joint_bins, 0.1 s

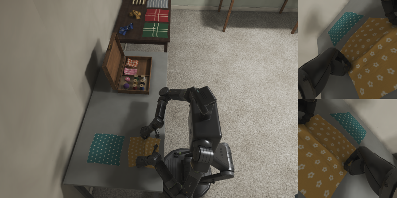R joints 53 33 -79 121 20 -84 73, 398 -50 815, 0 1 -100, 98 18 0, 0, tips 14 41 124, 17 51 125, 6 44 67, -10 42 58, -22 41 52. L joints 17 35 -32 125 20 -83 33, 404 164 814, -1 1 -100, -98 21 1, 0, tips 12 -44 123, 17 -53 124, 6 -45 66, -10 -41 59, -21 -41 54. Torso joints 291. Base. Camera 286 742 2336, 6 -62 -78, -100 -7 -2

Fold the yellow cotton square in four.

129 128 128 128 130 126 127 66 128 125 128 128 131 127 128 128 128 128 128 128 128 128 130 129 128 128 128 128 127 128 63 128 130 128 128 125 128 128 128 128 128 128 128 128 128 128 128 128 128 128
